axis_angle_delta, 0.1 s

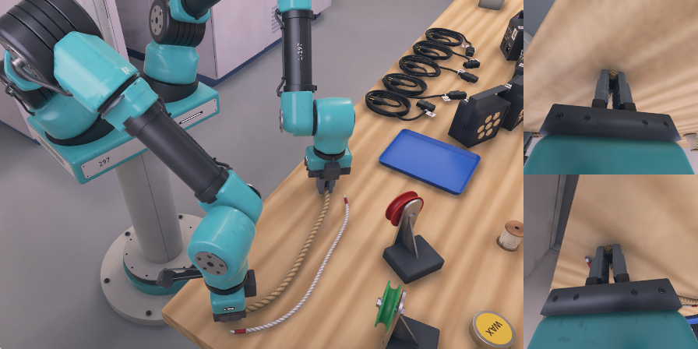R 720 -225 814, 1 1 -100, -80 60 0, 10. L 635 151 812, 0 0 -100, 61 79 0, 11. Camera 1036 -455 1491, -53 52 -67, 71 71 -1

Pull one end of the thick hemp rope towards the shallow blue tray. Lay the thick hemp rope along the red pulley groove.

right position: 0.0 0.0 -0.2; gripper: 0.0
left position: -0.1 -0.1 -0.2; rotation: -0.37 0.89 -0.28 0.2; gripper: 0.0
